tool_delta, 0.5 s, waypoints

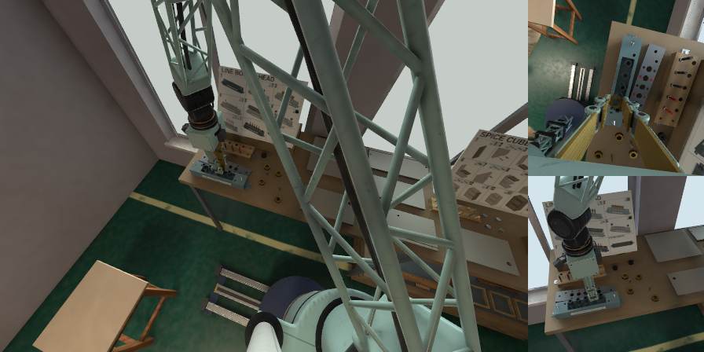R -188 653 478, 2 100 -1, 25 1 97, 29. Base. Camera 781, 0 84 55, 100 0 0

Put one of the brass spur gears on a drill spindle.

R594518505499503495471 B500500500
